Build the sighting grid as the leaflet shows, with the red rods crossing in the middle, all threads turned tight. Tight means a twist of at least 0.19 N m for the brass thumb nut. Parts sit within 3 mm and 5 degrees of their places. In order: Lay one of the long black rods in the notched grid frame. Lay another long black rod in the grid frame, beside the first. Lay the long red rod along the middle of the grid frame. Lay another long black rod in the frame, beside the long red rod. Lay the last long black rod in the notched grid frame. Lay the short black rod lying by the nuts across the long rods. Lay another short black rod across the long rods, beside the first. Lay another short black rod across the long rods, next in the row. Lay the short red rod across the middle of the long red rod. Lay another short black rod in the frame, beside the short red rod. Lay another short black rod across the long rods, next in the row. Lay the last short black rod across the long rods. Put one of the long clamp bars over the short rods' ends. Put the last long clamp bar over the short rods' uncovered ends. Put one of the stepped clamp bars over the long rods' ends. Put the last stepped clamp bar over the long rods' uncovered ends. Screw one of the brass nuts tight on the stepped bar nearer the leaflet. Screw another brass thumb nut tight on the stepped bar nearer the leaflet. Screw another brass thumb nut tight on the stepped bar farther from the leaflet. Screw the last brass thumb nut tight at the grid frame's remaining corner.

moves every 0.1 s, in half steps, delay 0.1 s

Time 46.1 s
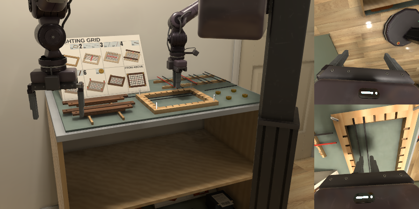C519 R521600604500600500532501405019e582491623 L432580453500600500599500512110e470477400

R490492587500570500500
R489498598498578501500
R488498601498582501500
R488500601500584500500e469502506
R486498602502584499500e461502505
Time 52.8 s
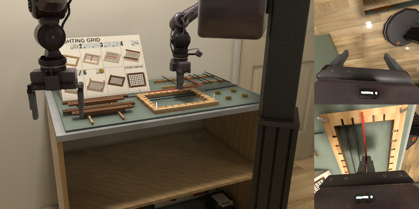C519 R525602594500600501538500407004e580492623 L432581454500600500599500512110e470476400

hold
R502500499
hold
hold
R502498499
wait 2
R503498501
hold
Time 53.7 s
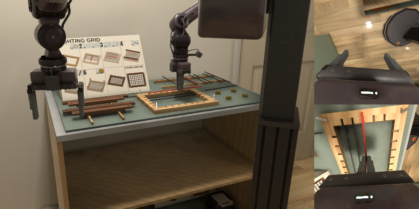C519 R525603594500600501538500407004e580492623 L432580454500600500599500512110e470476400

hold
hold
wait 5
R502510499499500503500
R499522498
R499528498499498503500
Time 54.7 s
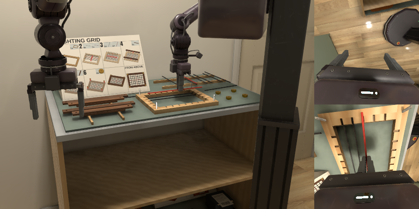C519 R525604595499600500537500407004e580493623 L432581454500600500599500512110e470476400

R499530498497498504500
R500526500
R502520499
R504512500
R504508500
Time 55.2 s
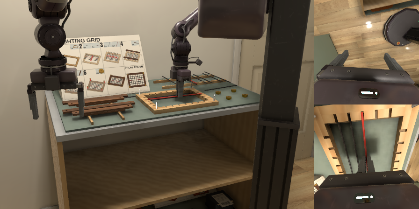C519 R525611595498600499538499408004e578495623 L432580454500600500599500512110e470476400

R504508500502500499500
R502510499501500497500
R502510499501500497500
R502508499501500497515
hold
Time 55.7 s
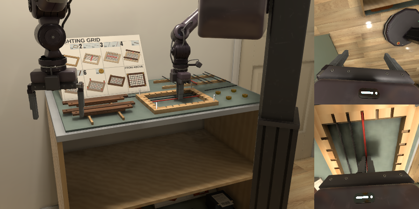C519 R525614595500600500538500408004e576496623 L432581454500600500599500512110e470476400

hold
hold
hold
hold
hold
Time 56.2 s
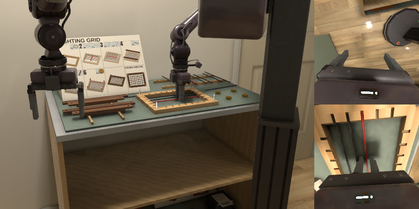C519 R525614595500600500538500408019e575497623 L432580454500600500599500512110e470476400

hold
R502486499
R502468499
R500444500500502500500
R501428506500506500500
R501436526500520500500
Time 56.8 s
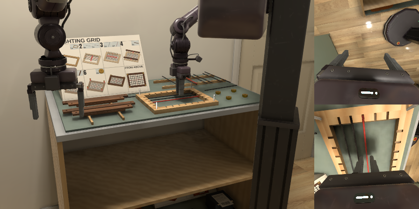C519 R525605595500600500537500407019e579494623 L432580454500600500599500512110e470476400

R500454547500536500500
R499476573500554500500
R498494594500570500500
R497500605500578500500
R498498609500582500500
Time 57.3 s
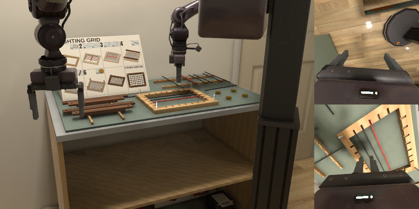C519 R524597613500600500490500400019e587490622 L432580454500600500599500512110e470476400

R500498608500582500500
R499498606500580500500
R498500605502578499500
R498500598502576499500e464506508
R498504580500564500500e461504507
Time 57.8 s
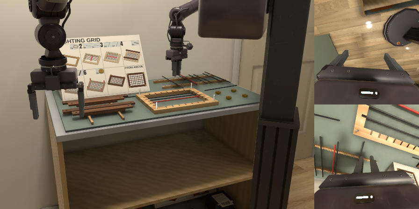C519 R523598643500600499424500435019e585490623 L432580454500600500599500512110e470476400

R497510563501548502500
R501518535502528499500
R501520513502510499500
R501514502
R502506499500502500500
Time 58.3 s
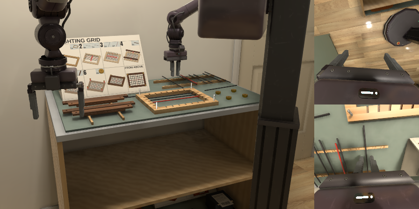C519 R523602655500600500408500462019e577492624 L432580454500600500599500512110e470477400

hold
R501498497
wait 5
R500498496
hold
hold
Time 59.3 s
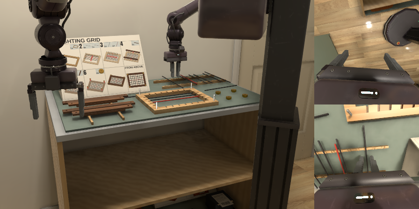C519 R523603655500600499407500462019e577492624 L432580454500600500599500512110e470477400

hold
R502508499
R504520498
R503532496503500501500
R501538497
R502534499
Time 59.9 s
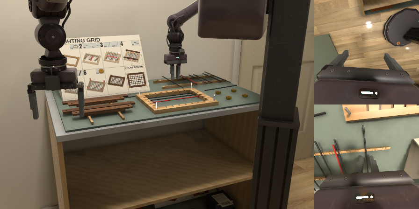C519 R523607655500600500407500463019e575494624 L432580454500600500599500512110e470477400

R502522499
R504510498
hold
hold
R501498497500498500481
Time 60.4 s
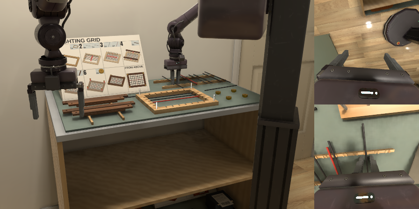C519 R523613655500600500407500463019e573496624 L432580454500600500599500512110e470477400

hold
R501498497500500500500
hold
hold
hold
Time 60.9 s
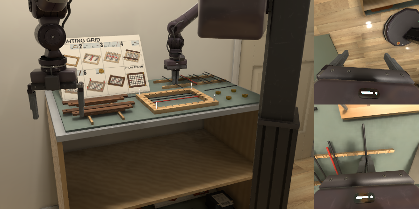C519 R523613655500600500407500462004e573496624 L432580454500600500599500512110e470477400

hold
hold
R501486497
R501470497
R501446497
R502428495500498500500
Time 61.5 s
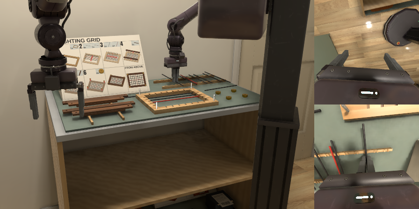C519 R523609655500600500408500462004e575495624 L432580454500600500599500512110e470477400

R507434477500490500500
R513450456500482500500
R518472434500470500500
R524490416499462498500
R527498403499458498500
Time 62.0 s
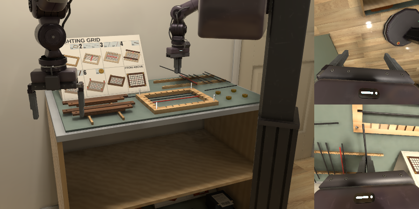C519 R526596644500600501416500446004e586489623 L432580454500600500599500512110e470477400

R527498399500454500500
R525498398500448500500
R522500397500442500500
R516500402500434500500
R509500407499428498500
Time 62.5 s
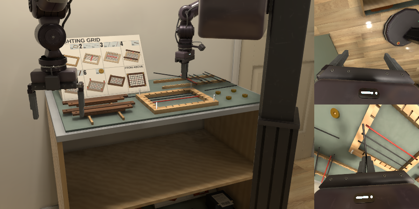C519 R532596617500600501452501412004e595487620 L432580454500600500599500512110e470477400

R505498416499428498500
R502500424500428500500
R499500432498434501500
R501504440497442499500
R500516453500454500500
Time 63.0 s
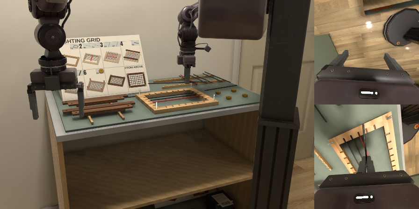C519 R533596596500600500516500401004e593488621 L432581454500600500599500512110e470477400

R502526466500466500500
R502528481500480500500e470508507
R501522493500492500500
R499512498
R504506498500500500500
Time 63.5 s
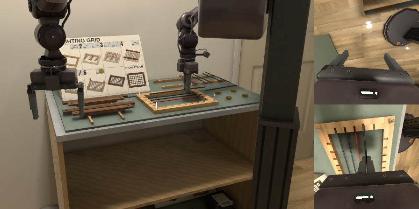C519 R532602590500600500538500407004e586491623 L432580454500600500599500512110e470476400

hold
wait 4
R503500501
hold
R502500499
hold
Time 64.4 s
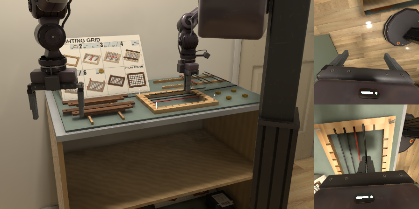C519 R532603590500600500538500407004e585491623 L432580454500600500599500512110e470476400

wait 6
R500510500
R500520500499500503500
R499528498
R499532498498500505500
R499528498
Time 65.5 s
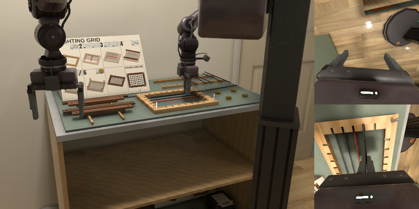C519 R532607590499600500538500407004e584493623 L432580454500600500599500512110e470476400

R502520499
R504512500
R504508500
R504508500501500497500
R502508499
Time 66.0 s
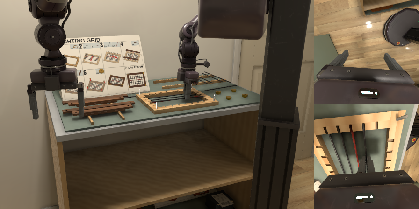C519 R532612590497600499538500407004e582494623 L432580454500600500599500512110e470476400

R500508500501500497500
R501506497501500497515
R502504499
hold
hold
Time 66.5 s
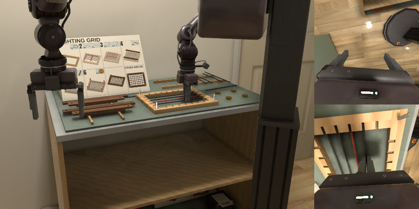C519 R532614590500600500538500407004e579496623 L432581454500600500599500512110e470476400

hold
hold
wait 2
R502486499
R502468499
R502446499
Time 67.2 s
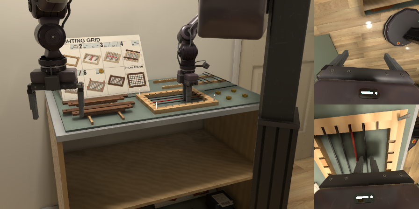C519 R532613590500600500538500407019e580495623 L432581454500600500599500512110e470476400

R504430505500502500500
R514436520500512500500
R528454540500522500500
R541474563500530500500
R549492581500538500500
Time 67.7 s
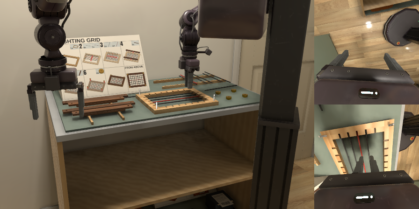C519 R535598594500600500530500405019e593489621 L432581453500600500599500512110e470476400

R556500591500544500500e563480475
R557500593500546500500e553484473
R555498589500546500500e544492477
R557498588500544500500
R558500590502544499500
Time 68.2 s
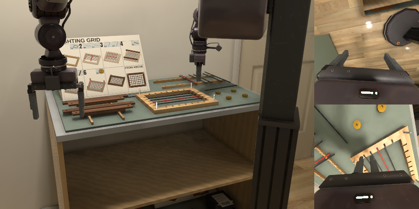C519 R549597618500600500490500401019e609483614 L432580454500600500599500512110e470476400

R558500590502544499500
R553498590500546500500
R555498589500546500500
R555498589502544499500
R556498591502544499500e493510508
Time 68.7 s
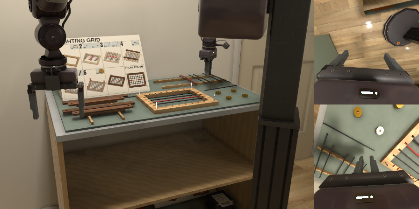C519 R564597644500600499449499414019e613482611 L432580454500600500599500512110e470476400

R555498589500544500500
R555498589500544500500
R557500588502544499500
R555500585502544499500
R545504572502536499500
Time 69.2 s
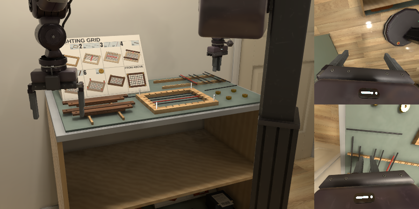C519 R580598669500600499418500443019e608484615 L433580454500600500599500512110e470476400

R534510555502528499500
R522518532502516499500
R510520513500506500500
R504512500
R502504499
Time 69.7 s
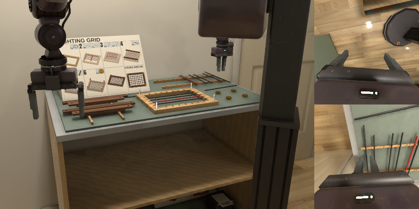C519 R587602682500600499408500462019e596488620 L432580454500600500599500512110e470476400

R501500497503500501500
hold
hold
hold
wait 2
R500496496
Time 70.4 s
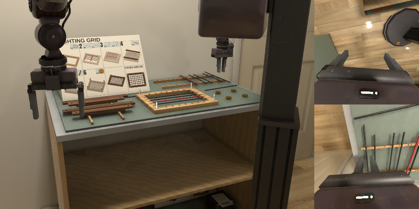C519 R587603682500600500407500462019e596488620 L432580454500600500599500512110e470476400

hold
hold
hold
R501508497
R503520496
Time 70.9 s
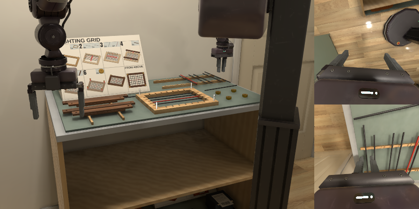C519 R587603682500600500407500462019e597488620 L432580454500600500599500512110e470476400

R503532496499500498500
R501540497
R501534497
R501522497
R501510497
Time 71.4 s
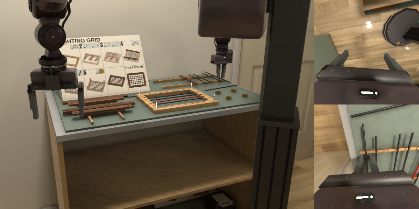C519 R588612682500600499407500462019e590491621 L432580454500600500599500512110e470476400

hold
hold
R501496497500502500481
hold
hold
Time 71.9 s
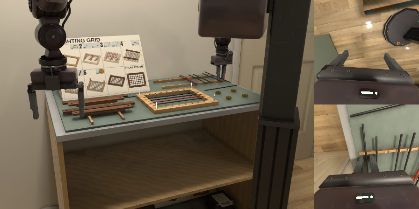C519 R588613681500600500407500463019e589492622 L432580454500600500599500512110e470476400

hold
hold
hold
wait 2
R501486497
R501470497
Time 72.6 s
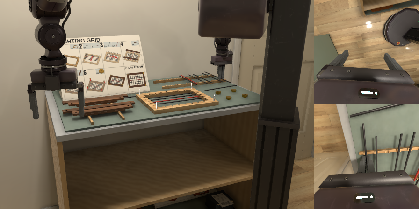C519 R587613681500600499407500463004e589492622 L432580454500600500599500512110e470476400

R501446497
R499430494500498500500
R492434477500490500500
R483450459500482500500
R469470439500474500500
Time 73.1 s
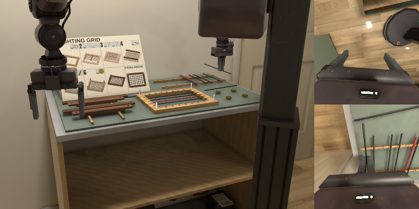C519 R587599680500600500408500460004e600486618 L433580454500600500599500512110e470476400

R459488422498466501500
R454498411498460501500
R454500407500458500500
R451498406500458500500
R453498405498458501500
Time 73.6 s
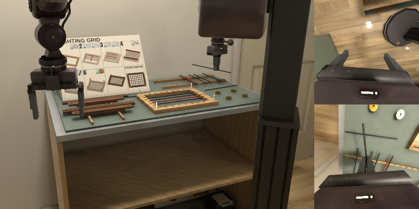C519 R576596659501600500426501433004e612482611 L432580454500600500599500512110e470476400

R451498406498458501500
R454500407500460500500
R452500408500460500500
R452498408498458501500
R452498408498458501500
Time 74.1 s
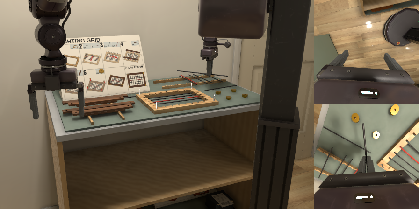C519 R563596634501600500458501409004e615479610 L432580454500600500599500512110e470476400

R454500407500458500500
R454498407501458502500
R451498406498458501500
R452500408498458501500
R453500409500460500500
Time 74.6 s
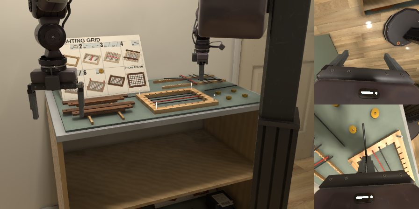C519 R549595609500600500497500400004e608481614 L432580454500600500599500512110e470476400

R456498410500460500500
R458500416498462501500
R468514431498470501500
R477528451500478500500
R489530472500488500500
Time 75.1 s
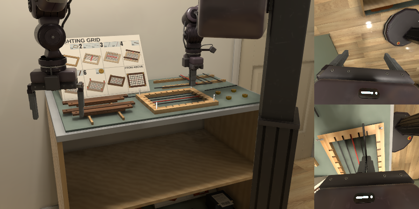C519 R537597586500600500532499405004e591489621 L432581454500600500599500512110e470476400

R498524490
R501514497
R502506499
hold
hold
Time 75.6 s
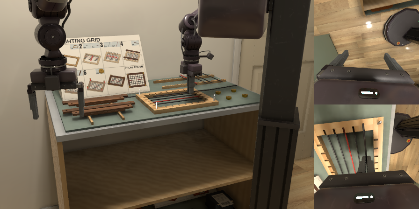C519 R535602582500600499537499407004e585493622 L432580454500600500599500512110e470476400

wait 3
R503500501
hold
R503500501
hold
hold
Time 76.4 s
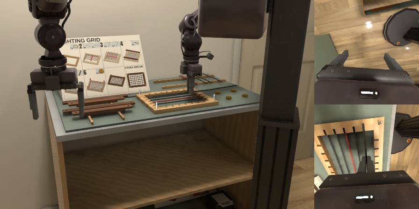C519 R535603583500600499537499407004e585493622 L432580454500600500599500512110e470476400

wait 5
R499510498501498502500
R499520498
R499528498499498503500
R499532498500498504500
R499528498
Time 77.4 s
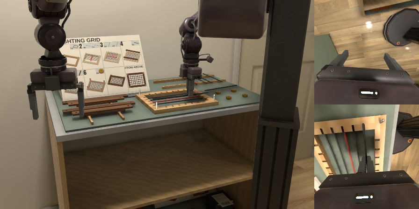C519 R535607583499600500538500408004e584495623 L432581453500600500599500512110e470476400

R502520499
R504512500
R505508502
R504508500499500498500
R502508499501500497500
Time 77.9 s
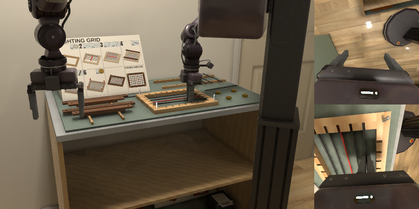C519 R535612583498600500538501408004e583496623 L432581453500600500599500512110e470476400

R500508500501500497500
R502508499501500497515
hold
hold
hold
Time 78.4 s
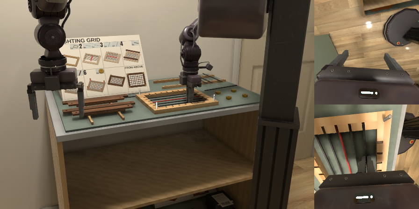C519 R535614583500600500538500408004e580498623 L432581454500600500599500512110e470476400

hold
hold
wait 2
R502488499
R502470499
R503448501
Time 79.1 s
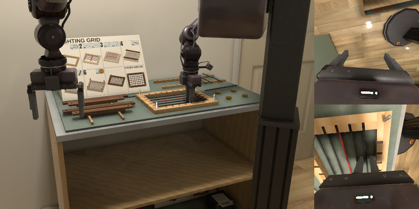C519 R535613583500600500538500408019e581498623 L432581454500600500599500512110e470476400

R506430504
R514434516
R526450532500498500500
R543472555
R559490574500496500500e583460470
